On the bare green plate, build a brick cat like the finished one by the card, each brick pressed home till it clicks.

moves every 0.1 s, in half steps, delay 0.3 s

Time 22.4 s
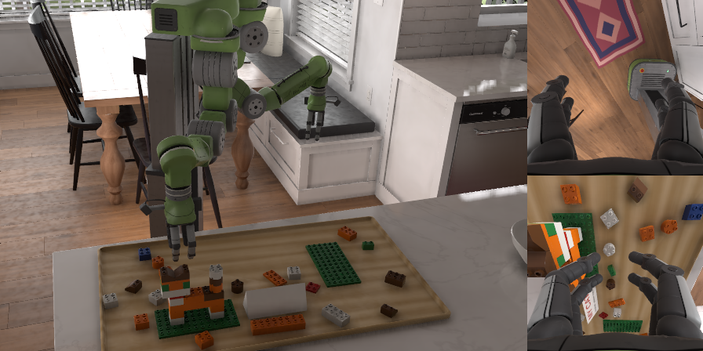C528 R458714552501600500472500596039t518472647i518527647m482528647r482472647e469671625 L562732791500600500480500402126t518574647i518426647m482426647r482574647e498693756

R404558493498510502500
R424560494498508502500
R450556498
R474548499498502502500
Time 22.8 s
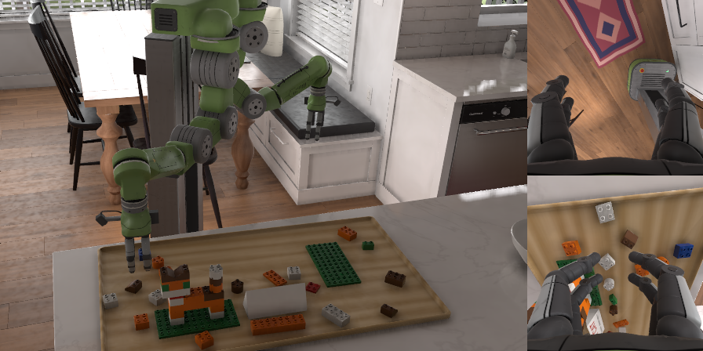C528 R433721548501600501481500598039t518472647i518527647m482528647r482472647e460674618 L562732791500600500480500402126t518574647i518426647m482426647r482574647e498693756

R492532502
R500514502
hold
hold
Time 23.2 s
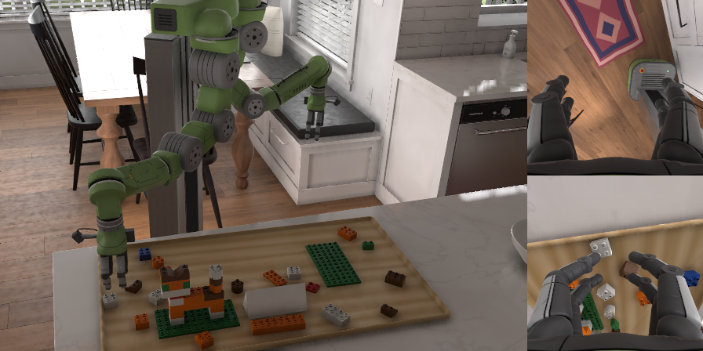C528 R421733547501600501485500599039t518472647i518527647m482528647r482472647e454678616 L562732791500600500480500402126t518574647i518426647m482426647r482574647e498693756

hold
hold
hold
hold
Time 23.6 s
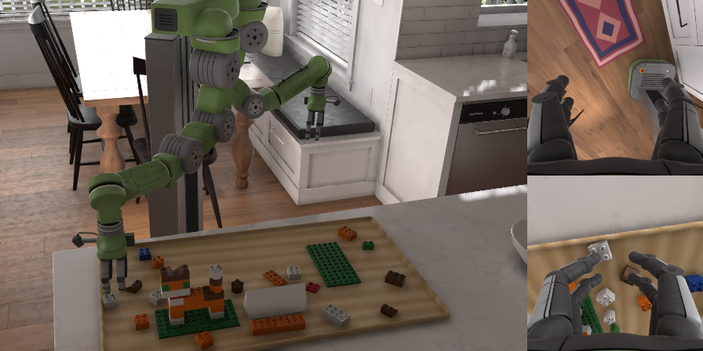C528 R421735547500600500485500599039t518472647i518527647m482528647r482472647e455679616 L562732791500600500480500402126t518574647i518426647m482426647r482574647e498693756

R502498502
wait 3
R500498502t500495500i500506500m500505500r500495500
R502496500500496500500t500493500i500507500m500506500r500494500
R504496492500486500500m500506500r500494500
R506496486500476500500
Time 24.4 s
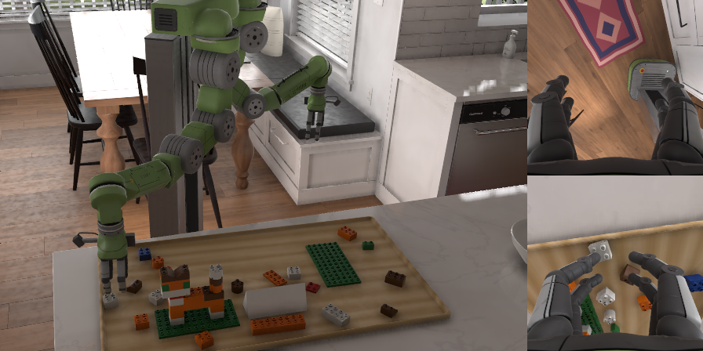C528 R421735547500600500485500599039t518472647i518527647m482528647r482472647e455679616 L562732791500600500480500402126t518574647i518426647m482426647r482574647e498693756

R505498484500472500500
R505498484500472500500
R506500488500478500500
R504502494500488500500
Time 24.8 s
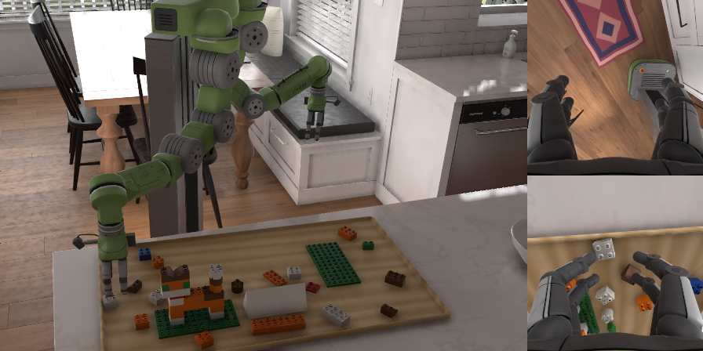C528 R422735546500600500475500597052t518466647i518534647m482534647r482466647e455678615 L562732791500600500480500402126t518574647i518426647m482426647r482574647e498693756

R502504498
R500502500498498500500
R500500502
R500500504
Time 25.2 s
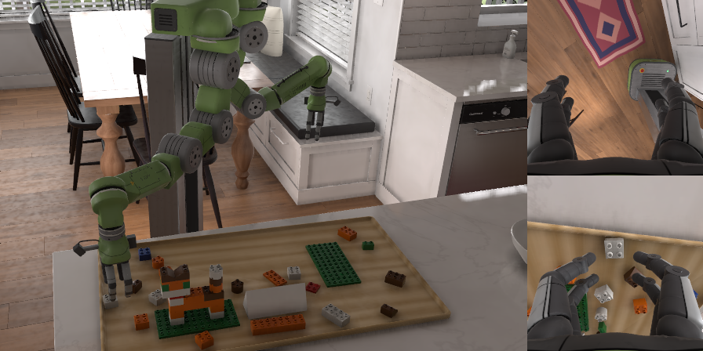C528 R423735543500600501461500592053t518465647i518534647m482534647r482466647e454677612 L562732791500600500480500402126t518574647i518426647m482426647r482574647e498693756

hold
Re498520496
Re498520496
hold
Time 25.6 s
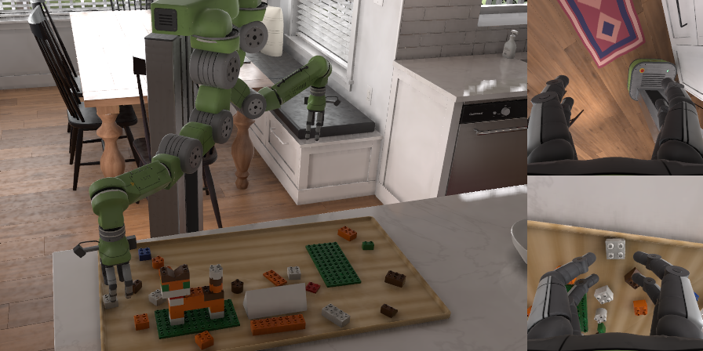C528 R423736542500600500460500591053t518465647i518534647m482534647r482466647e455677613 L562732791500600500480500402126t518574647i518426647m482426647r482574647e498693756

hold
R498500502t500503500i500497500m500497500r500503500
R498506502t500505500i500495500m500495500r500505500
R498510502t500505500i500495500m500495500
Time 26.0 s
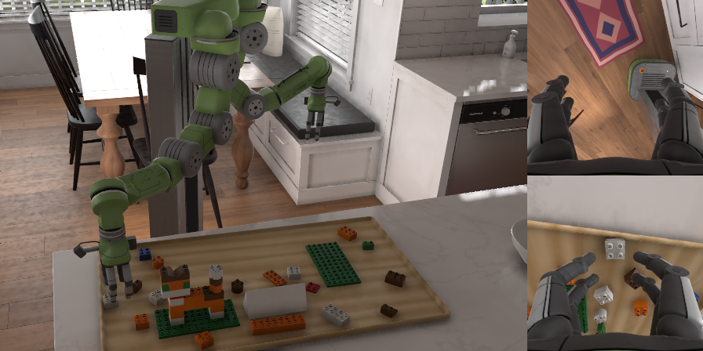C528 R423736542500600500460500592053t518465647i518534647m482534647r482466647e454680613 L562732791500600500480500402126t518574647i518426647m482426647r482574647e498694756

R498516502t500501500i500499500m500499500r500501500
R498524502t500510498i500486497m500486497r500514497
R500526502t500502500i500498500m500498500r500502500
R500520502t500508499i500489498m500489498r500510498
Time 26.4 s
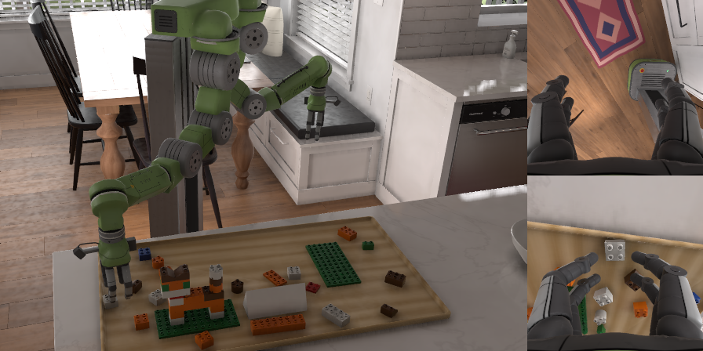C528 R423737542500600500460500592045t518470647i518530647m482531647r482469647e454681613 L562732791500600500480500402126t518574647i518426647m482426647r482574647e498693756

R500512502t500497501i500505501m500504501r500496501
hold
R500500502i500506501m500506501
hold
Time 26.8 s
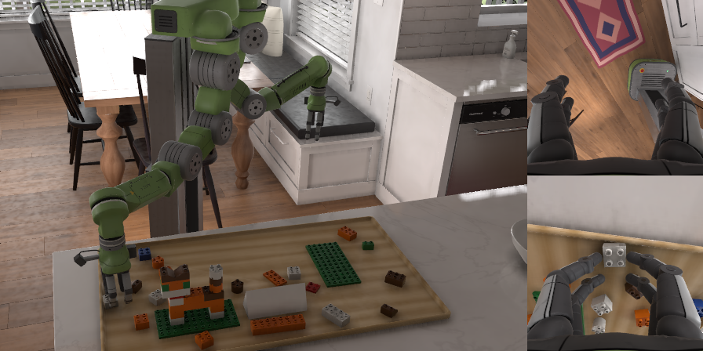C528 R423742542500600500460500592033t518475646i518524646m482524646r482476646e454683613 L562732791500600500480500402126t518574647i518426647m482426647r482574647e498693756

Ri500501500
Rt500503500i500497500m500497500r500502500
Rt500509500i500491500m500491500r500508500
Rt500512500i500488500m500488500r500511500
Rt500505500i500495500m500495500r500505500
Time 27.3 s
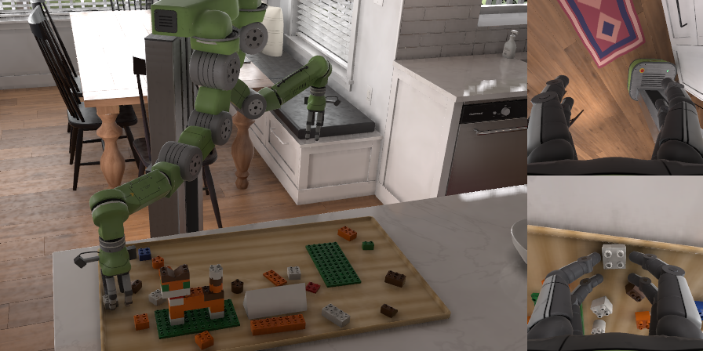C528 R422743542500600500460500592040t518472647i518528647m482527646r482473646e454683613 L562732791500600500480500402126t518574647i518426647m482426647r482574647e498693756

Rt500510496i500485494m500487495r500513495
Rt500523488i500466482m500471484r500529484
Rt500535479i500453468m500459471r500541472
Ri500454470m500469478r500531479
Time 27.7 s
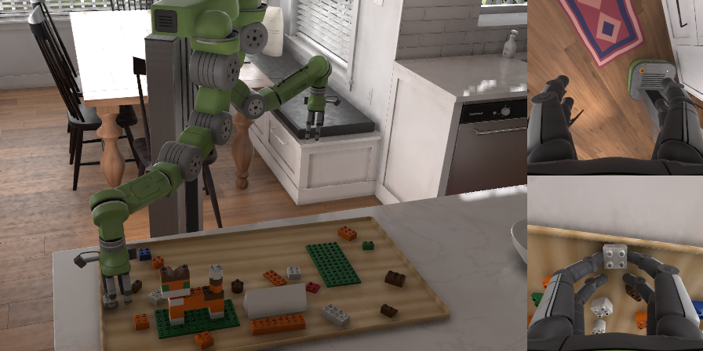C528 R422743542500600500460500592028t518479648i518523648m482518647r482481646e454683613 L562732791500600500480500402126t518574647i518426647m482426647r482574647e498693756

Rt500536480i500451469m500470480r500530481
R500496502r500529481
R500492502i500451468
R500476502
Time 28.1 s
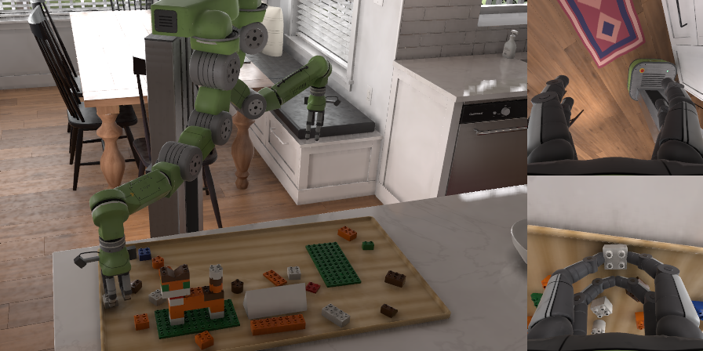C528 R422743542500600500460500592025t518481646i518521646m482505639r482495639e454683613 L562732791500600500480500402126t518574647i518426647m482426647r482574647e498693756

R500456502
R504438502
R510426502
R526418503502502500500
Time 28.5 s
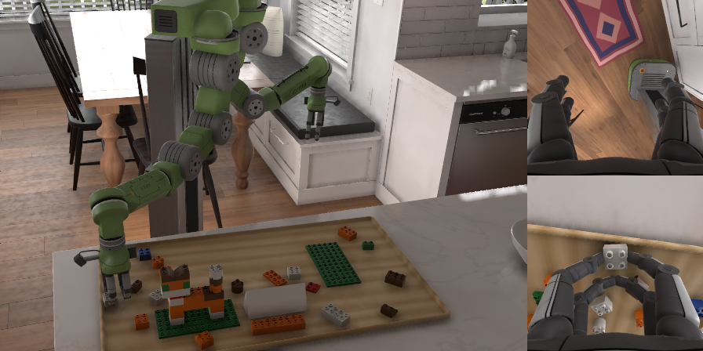C528 R422741542500600500460500592024t518481646i518521646m482505640r482495640e454682613 L562732791500600500480500402126t518574647i518426647m482426647r482574647e498693756

R546416505
R576418508
R602422511500502498500
R619432514
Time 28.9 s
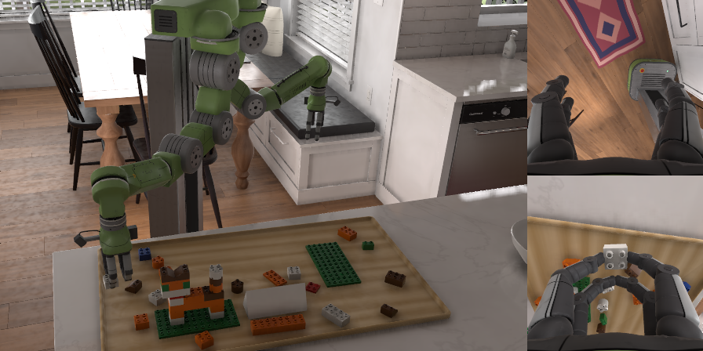C528 R425726542500600500460500592024t518481646i518521646m482505640r482495640e455676613 L562732791500600500480500402126t518574647i518426647m482426647r482574647e498693756

R625444518502504500500
R627462524
R625478528502504498500
R625492530
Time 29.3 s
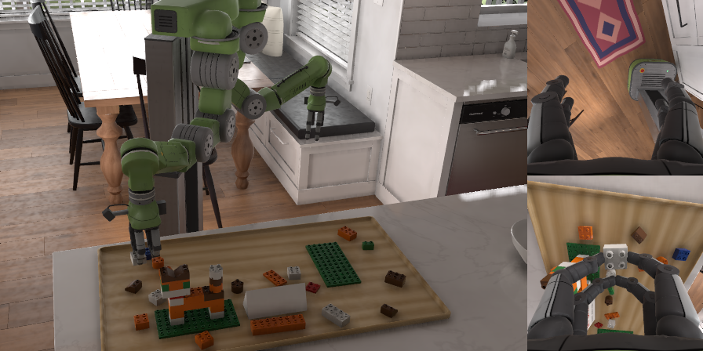C528 R445710544500600499461501592024t518481646i518521646m482505640r482495640e464670616 L562732791500600500480500402126t518574647i518426647m482426647r482574647e498694756

R623504534502502498500
R619518538502502498500
R617526542500504498500
R616532548
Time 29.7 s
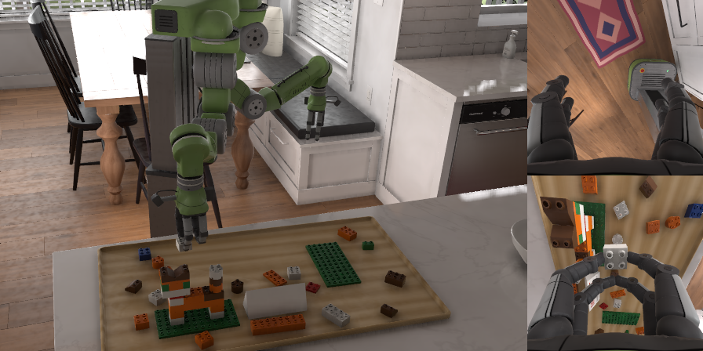C528 R472704549500600499464500593024t518481646i518521646m482505640r482495640e474668622 L562732791500600500480500402126t518574647i518426647m482426647r482574647e498694756

R614538550
R612544554502502498500
R610546559502504498500
R608548563e523524529
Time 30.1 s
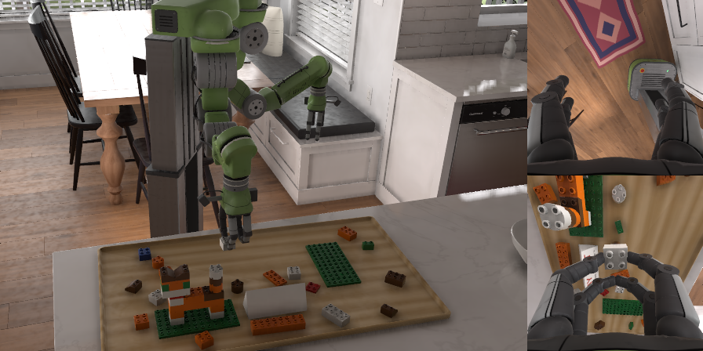C528 R497709558500600499466501594024t518481646i518521646m482505640r482495640e481674629 L562732791500600500480500402126t518574647i518426647m482426647r482574647e498694756

R606548565500502498500e521512529
R604546571500504498500
R602544575
R600540577500502498500
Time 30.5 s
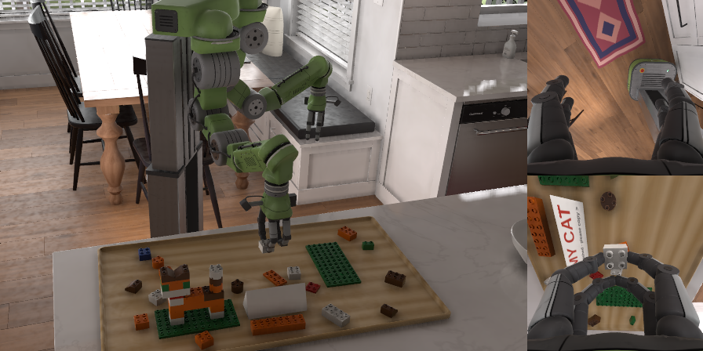C528 R521719570499600500467500595024t518481646i518521646m482505640r482495640e487681634 L562732791500600500480500402126t518574647i518426647m482426647r482574647e498693756

R599536579500504498500
R588528575
R576524568
R554520550
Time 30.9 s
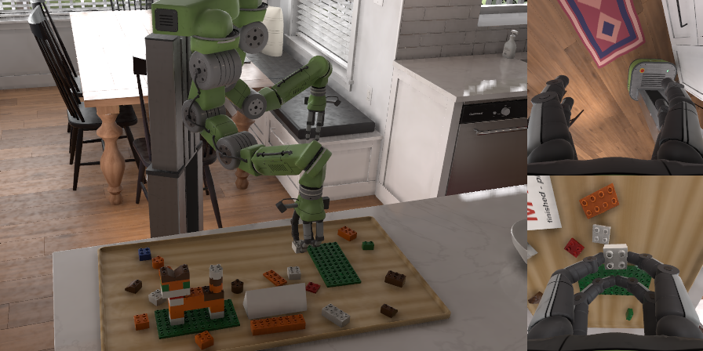C528 R543729586499600500469500595024t518481646i518521646m482505640r482495640e492687639 L562732791500600500480500402126t518574647i518426647m482426647r482574647e498693756

R535520535502502498500
R517518519
R506516508
R500510502
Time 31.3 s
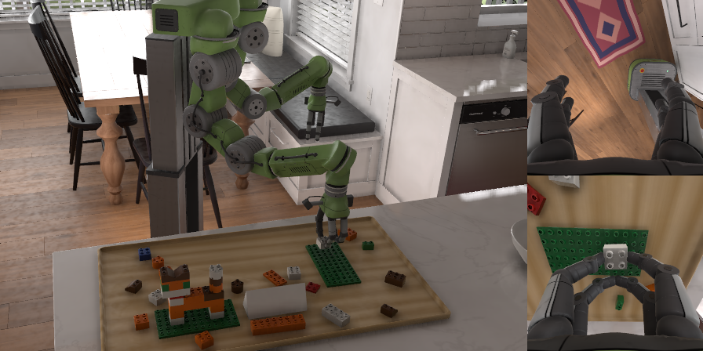C528 R560734600499600499471500596024t518481646i518521646m482505640r482495640e498691642 L563732791500600500480500402126t518574647i518426647m482426647r482574647e498693756

R498504498
hold
R498500500
hold
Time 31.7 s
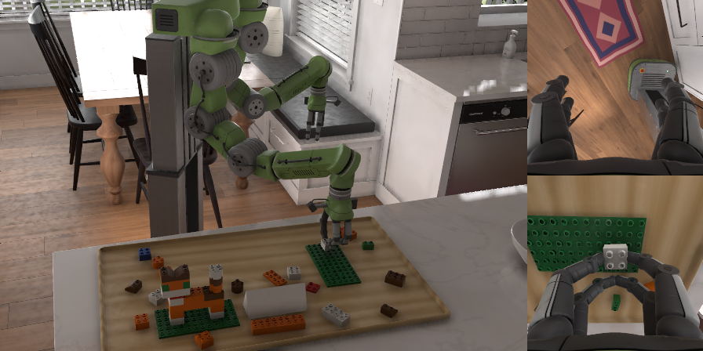C528 R563738602500600500472500596024t518481646i518521646m482505640r482495640e499693642 L562732791500600500480500402126t518574647i518426647m482426647r482574647e498693756

hold
hold
hold
hold
R496498500
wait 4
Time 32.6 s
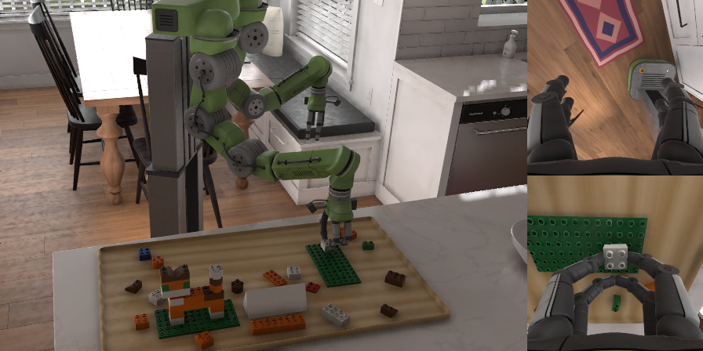C528 R562738602500600500472500596024t518481646i518521646m482505640r482495640e499693642 L562732791500600500480500402126t518574647i518426647m482426647r482574647e498693756

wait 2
R496506496500504500500
R496512494500510500500
R496510494
R498506498
R498506500
R498508500
